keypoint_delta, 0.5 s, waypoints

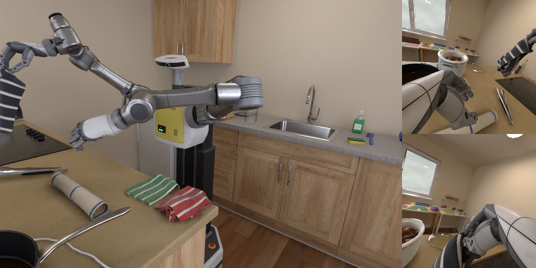R -670 49 855, -35 82 -45, -86 -47 -18, 0, tips 18 45 132, 24 60 135, 7 60 134, -11 56 132. L -361 248 740, -52 64 57, 74 0 68, 34, tips 15 -26 134, 25 -76 135, 7 -76 135, -11 -76 131. Base. Camera 1400, 1 28 96, 100 -4 0

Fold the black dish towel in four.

R500500499t500507497i499494498m500498499r500500500 L500501498504499504497499498t500501500i500500500m500500500r500500500 B464477500
